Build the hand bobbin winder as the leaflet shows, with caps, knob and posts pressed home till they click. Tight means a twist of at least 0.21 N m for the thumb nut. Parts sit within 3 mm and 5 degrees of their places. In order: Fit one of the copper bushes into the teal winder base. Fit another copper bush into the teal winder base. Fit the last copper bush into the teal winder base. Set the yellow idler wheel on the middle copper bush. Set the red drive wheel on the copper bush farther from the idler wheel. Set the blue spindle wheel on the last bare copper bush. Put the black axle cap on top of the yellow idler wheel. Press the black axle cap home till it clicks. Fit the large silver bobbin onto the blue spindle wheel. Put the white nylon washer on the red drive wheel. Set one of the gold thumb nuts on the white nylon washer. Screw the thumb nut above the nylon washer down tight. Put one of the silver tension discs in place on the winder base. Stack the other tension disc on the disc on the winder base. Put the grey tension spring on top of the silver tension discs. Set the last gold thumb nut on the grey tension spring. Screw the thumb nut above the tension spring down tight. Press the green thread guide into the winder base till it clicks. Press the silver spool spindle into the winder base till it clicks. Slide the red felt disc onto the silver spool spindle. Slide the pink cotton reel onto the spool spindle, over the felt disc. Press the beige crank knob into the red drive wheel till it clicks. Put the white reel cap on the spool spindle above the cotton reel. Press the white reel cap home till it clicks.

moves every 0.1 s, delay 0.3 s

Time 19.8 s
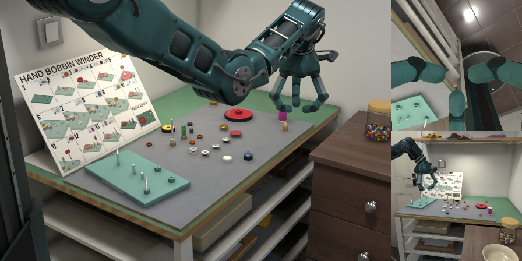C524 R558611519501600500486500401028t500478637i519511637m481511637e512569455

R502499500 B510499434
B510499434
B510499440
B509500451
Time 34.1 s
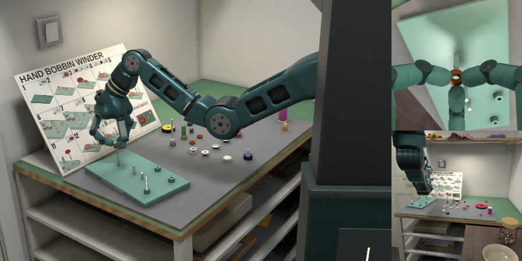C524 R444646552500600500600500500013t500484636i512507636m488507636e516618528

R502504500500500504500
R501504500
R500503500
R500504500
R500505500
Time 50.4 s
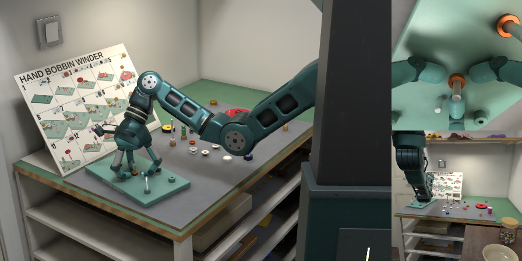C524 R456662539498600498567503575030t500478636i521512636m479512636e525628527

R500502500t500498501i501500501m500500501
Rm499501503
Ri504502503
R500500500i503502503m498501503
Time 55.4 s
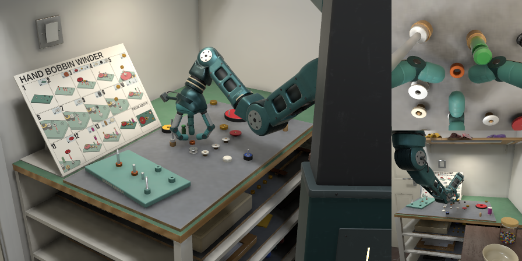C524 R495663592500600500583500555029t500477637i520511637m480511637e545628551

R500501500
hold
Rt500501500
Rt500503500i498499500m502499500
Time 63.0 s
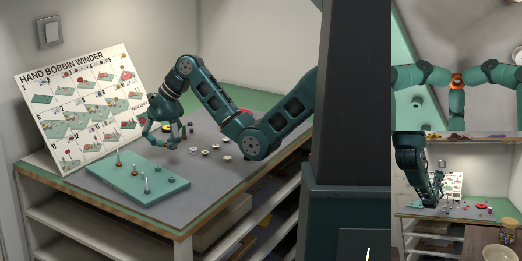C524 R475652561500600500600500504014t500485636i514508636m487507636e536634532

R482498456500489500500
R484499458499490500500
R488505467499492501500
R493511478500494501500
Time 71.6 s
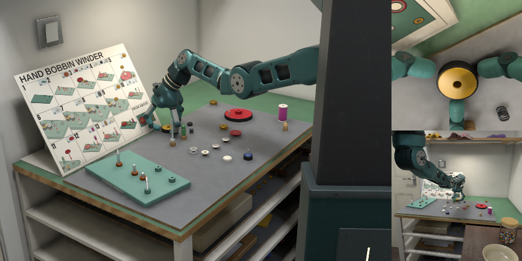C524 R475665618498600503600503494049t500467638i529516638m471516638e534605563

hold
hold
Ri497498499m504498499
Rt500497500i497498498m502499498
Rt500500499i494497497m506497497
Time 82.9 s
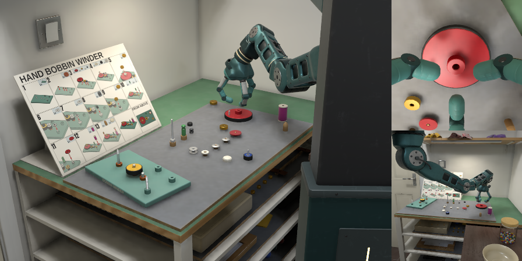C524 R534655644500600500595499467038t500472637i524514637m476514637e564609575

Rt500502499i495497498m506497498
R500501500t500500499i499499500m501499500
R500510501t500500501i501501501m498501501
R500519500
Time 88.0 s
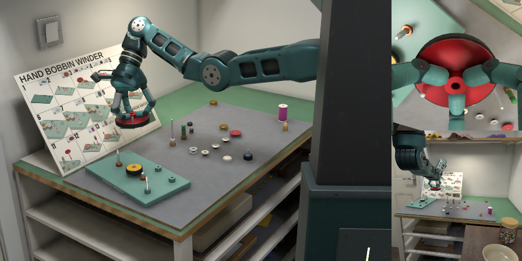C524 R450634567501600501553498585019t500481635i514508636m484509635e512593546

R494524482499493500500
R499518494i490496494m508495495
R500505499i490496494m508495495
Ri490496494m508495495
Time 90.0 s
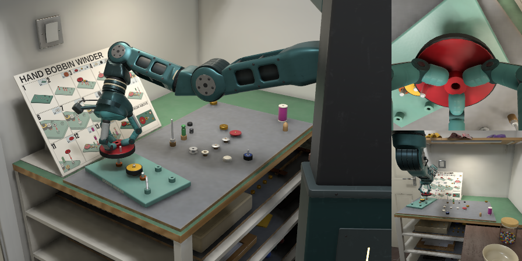C524 R444648552499600501536499593019t500481635i514508635m484509635e509597538

Ri490497494m508494495
Ri490497494m508494495
R500500500i490497494m508494495
R500506500i490497494m508494495
R500512500i490497494m508494495
R500516500i490497494m508494495
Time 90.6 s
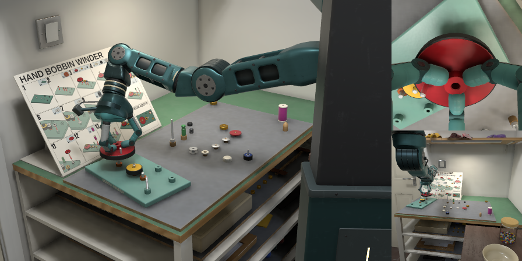C524 R444649552499600501536499593019t500481635i514508636m484509636e509597538

R500515500i490497494m508494495
R500511500i490497494m508494495
R500506500i490497494m508494495
Ri490497493m508494494
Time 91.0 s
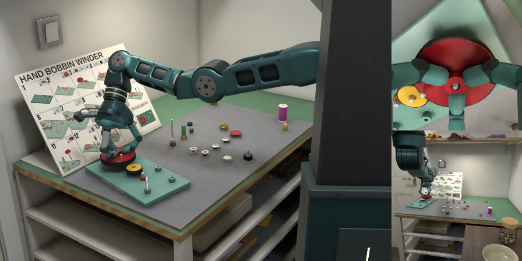C524 R444655552500600501536499593019t500481635i514508635m484509636e509598538

Ri490497494
Ri490497494m508494495
Ri490497494m508494495
R500501500t500504498i493498496m506495496
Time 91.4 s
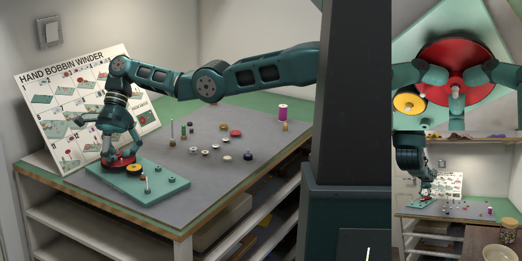C524 R444656552499600501536499593019t500481635i514508635m484509636e509598538

Rt500501499i497499498m502498498
R500500500t500499500i501500500m499500500
Rt500499500m499501500
Rt500498500i502501500m498501500
Rt500498500i502501500m498501500
Rt500495500i506503500m496503500
hold
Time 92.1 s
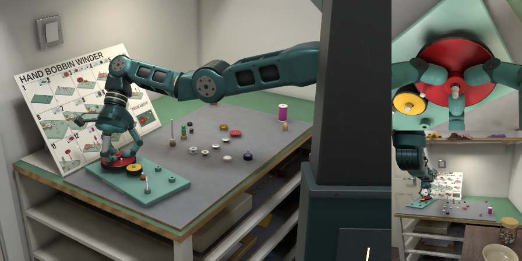C524 R444656552499600501536499593022t500480636i515509636m483510636e509598538

Rt500497501
Ri502501501
Ri501501501
hold
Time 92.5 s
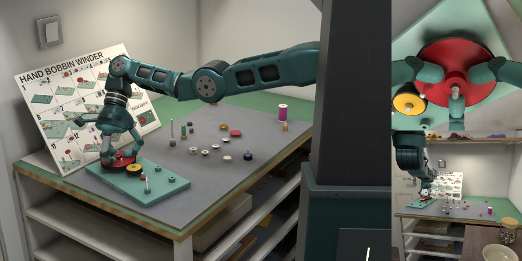C524 R444657552499600501536499593032t500475636i521512636m479512636e509598538

hold
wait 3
R500498500
R500487500
R501475502501501500500
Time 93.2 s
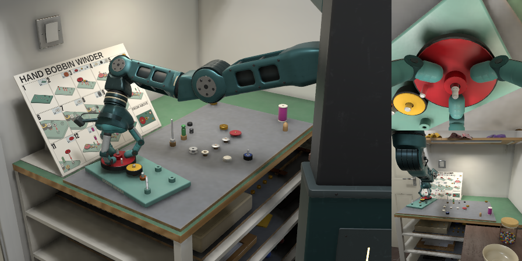C524 R444656552499600501536499593033t500475636i521512637m479512636e509598538

R505468508502504500500
R511469516502508499500
R516479525503513499500
R521492530504517500500
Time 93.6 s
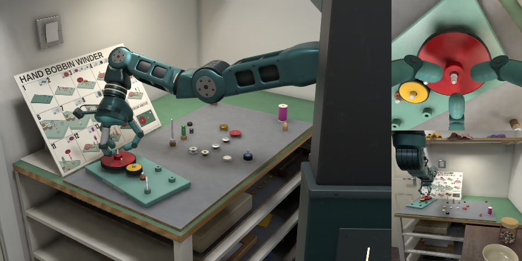C524 R444649553499600502537499593033t500475636i522512637m479512636e509598538

R524500530504518500500
R525501528504519500500
R527500525503519500500
R528499522503518500500
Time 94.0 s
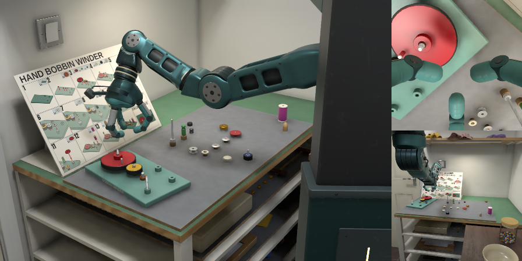C524 R453642566501600507559494581033t500475636i522512637m479512636e515605542

R529499520503518501500
R530499518502519502500
R531499516502519502500
R531498513502518502500
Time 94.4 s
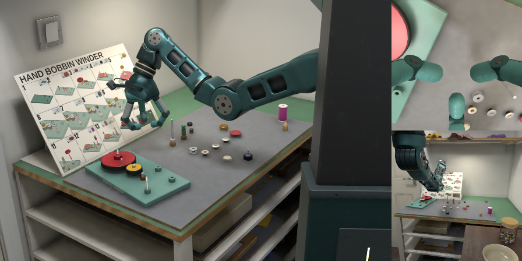C524 R465642576502599511579491561033t500475636i522512637m479512636e523615545

R531498511501518502500
R532498509501518502500
R532498507501518503500
R532498504501518504500
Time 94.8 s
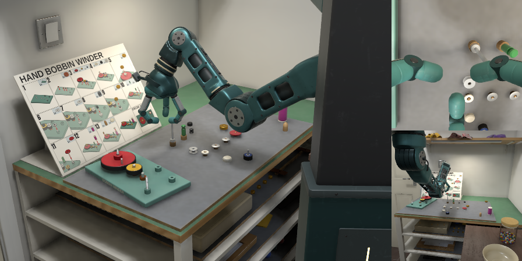C524 R478641582502599513593494536033t500475636i522512637m479512636e532623546

R532497502500518504500
R532497501500518504500
R531497499500518505500
R531497497500518505500
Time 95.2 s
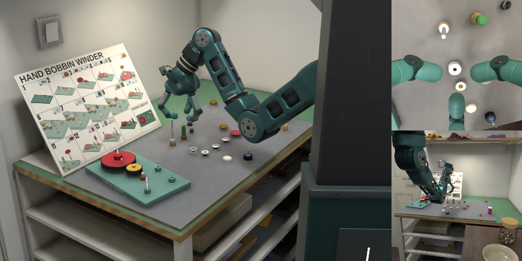C524 R492640584499599514600499510033t500475636i522512637m479512636e541630545

R531496495500517506500
R530496493500517506500
R530498491500517506500
R531501488499517506500
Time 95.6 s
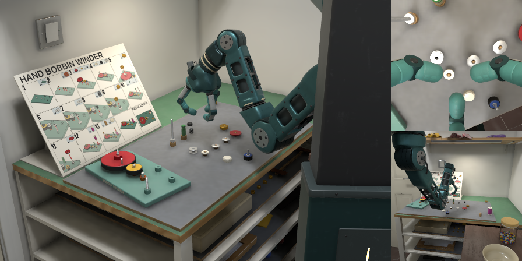C524 R506638583494599515598508483033t500475636i522512637m479512636e549637542

R532508483497517505500
R533517479495517502500
R532526477492513498500
R529533477491509495500
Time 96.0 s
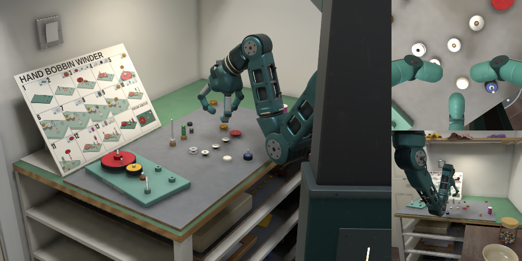C524 R519639578489598515589517458033t500475636i522512637m479512636e558643536

R522533480491505493500
R516528484493501493500
R508516491496499495500
hold
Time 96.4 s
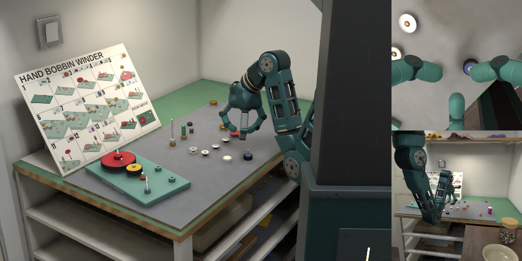C524 R532652568496600504582506444033t500475636i522512637m479512636e568650524

R500500500
hold
R500501500t500503500i497499500m502499501
R500509500t500505500i496497500m504498501
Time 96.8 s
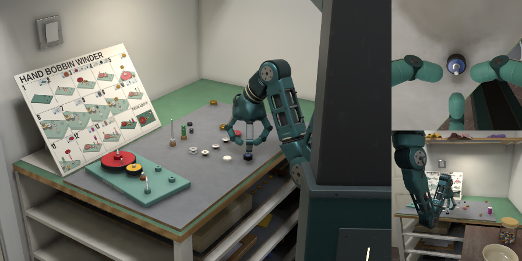C524 R534656565500600501583500444033t500475636i522512637m479512636e569651521

R500517500499500500500t500505500m504498500
R500515500t500504500i495497500m505497500
R500509500t500503500
R500504500t500500499i498499499m502499499
Rt500503498i495497497m505497497
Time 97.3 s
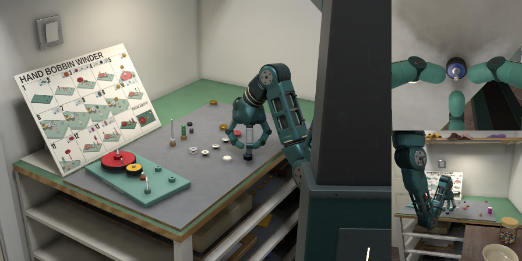C524 R534661565500600500583500444025t500479636i518510637m482511637e571652517

Rt500499500i499499500m501499500
Rt500502499i496498498m504498498
Rt500501501i499500501m501500501
Rt500504501i497498501m503498501
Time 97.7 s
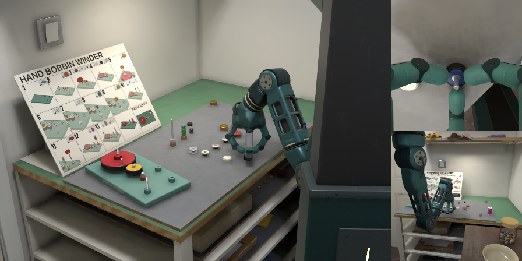C524 R534662565500600500583500444017t500482635i514508635m486508635e572652516

Rt500504501
Rt500505501i496498501m503498501
Rt500505500i496498500m504498500
Rt500505500i496497500m504497500
Rt500505500i495497500m505497500
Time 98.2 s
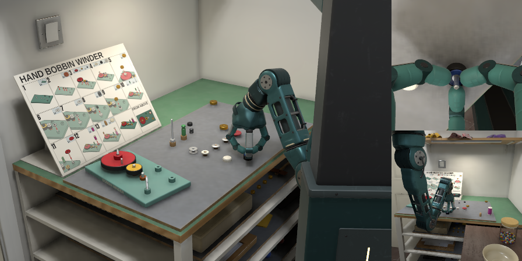C524 R534662565500600500583500444011t500485636i511506636m488507636e572652516

Rt500501499i499499499m501499499
Rt500502497i496498496m504498496
Rt500504496i494496494m506496494
Rt500505496i493496494m507496494
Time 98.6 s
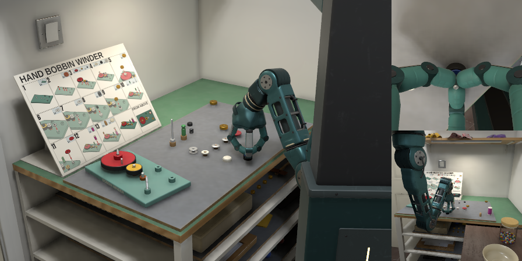C524 R534662565500600500583500444002t500490637i508504638m492505638e572652516

Rt500504497
hold
hold
R497487501
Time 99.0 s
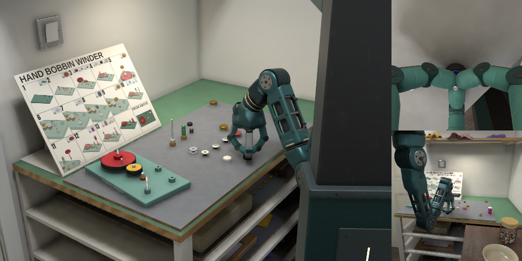C524 R534662565500600500583500444001t500490636i507504636m492505636e572652516

R491475502501498500500
R476477503502493501500
R461485503502488502500
R452491500501486501500
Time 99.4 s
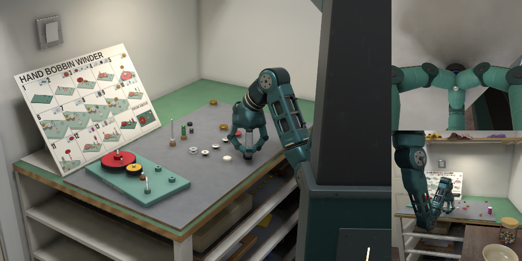C524 R534660565500600500583500444001t500490635i507504636m492505636e571652518

R450495495500484500500
R451497489499484500500
R452497486499484500500
R453496483500484500500
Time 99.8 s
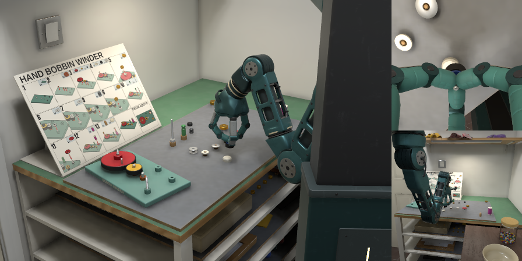C524 R516652566499600502592502460001t500490635i507504636m492505636e558647527

R454495480500485500500
R456495476500486501500
R458495474500486501500
R459495471499485500500
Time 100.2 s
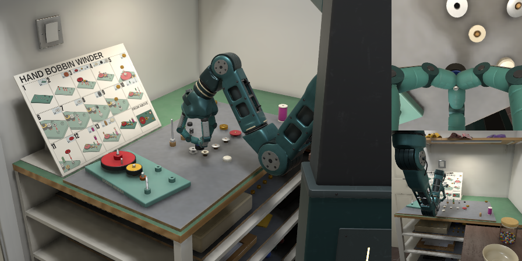C524 R495651559500600501599501484001t500490635i507504636m492505636e546642528

R461494469499486500500
R463494467500486500500
R466495466500487500500
R474502471500490500500
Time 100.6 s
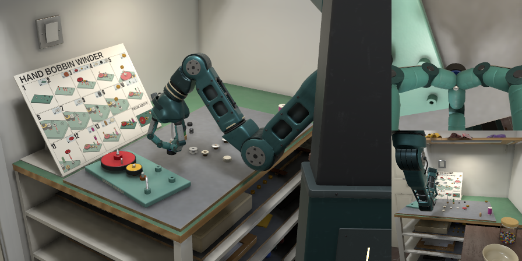C524 R479649549500600501600500503001t500490635i507504636m492505636e537638526

R484509480500493500500
R492508490
R498503497499499501500
hold
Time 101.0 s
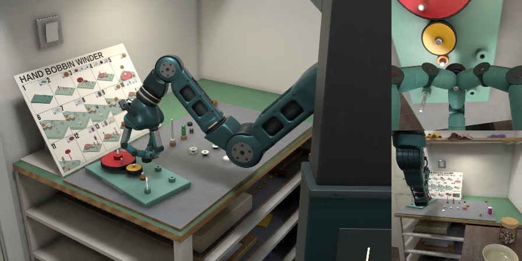C524 R464649534501600501597499522001t500490635i507504636m492505636e528633520

hold
hold
R501502501500500499500
R501505501500500498500
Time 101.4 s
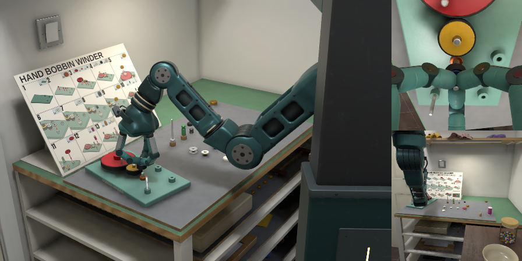C524 R462650532500600500597500524001t500490635i507504636m492505636e528633520

R500506501500500498500
R500505500t500503499
R500505500
R501505500
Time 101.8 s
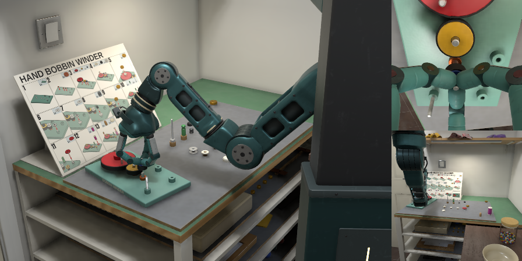C524 R463651533502600500597498524001t500490635i507504636m492505636e528633520

R501504500
R500504500
R500504500
R500504500
